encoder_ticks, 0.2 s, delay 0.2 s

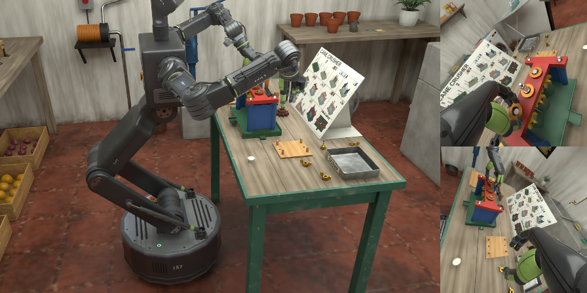R joints -46 96 71 89 120 -90 -42, 396 -441 1059, -2 0 -100, 61 80 -1, 44, tips 15 17 124, 24 77 125, 6 76 125, -10 40 66, -21 39 60. L joints 109 26 -92 118 77 -67 60, 402 -31 991, -1 0 -100, -78 62 1, 28, tips 15 -24 124, 24 -66 125, 6 -68 125, -10 -43 56, -22 -42 51. Torso joints 340. Base. Camera -100 -1620 1615, 19 84 -50, 98 -22 0
1529,3138,2858,3058,3419,1029,1573,44,15,17,124,24,77,125,6,76,125,-10,40,66,-21,39,60,3288,2344,1000,3391,2924,1290,2731,28,15,-24,124,24,-66,125,6,-68,125,-10,-43,56,-22,-42,51,340,0,0,2048

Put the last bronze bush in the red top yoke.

1529,3138,2858,3058,3419,1029,1573,45,15,17,124,24,76,125,6,77,126,-10,39,66,-20,39,60,3276,2343,991,3399,2904,1295,2743,14,15,-26,124,24,-65,125,6,-67,125,-10,-43,56,-21,-41,51,340,0,0,2048
